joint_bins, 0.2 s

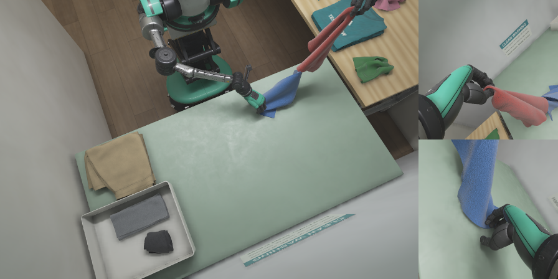R joints 109 9 -101 70 81 -44 25, 643 116 18, 4 4 -100, 73 68 5, 30, tips 15 24 124, 20 69 125, 4 69 125, -13 70 122, -27 72 109. L joints 141 40 -52 33 72 -94 -19, 616 430 487, 29 -7 -96, -93 23 -29, 0, tips 16 -44 123, 25 -57 126, 4 -56 125, -13 -50 121, -28 -52 110. Torso joints 136. Base. Camera 1059 -291 1206, -27 9 -96, 38 92 -2

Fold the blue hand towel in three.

131 130 130 131 129 125 128 121 128 121 128 128 136 128 128 134 128 128 134 128 128 134 128 124 131 129 137 129 127 133 0 128 128 128 128 128 128 128 128 128 128 128 128 128 128 128 128 128 128 128
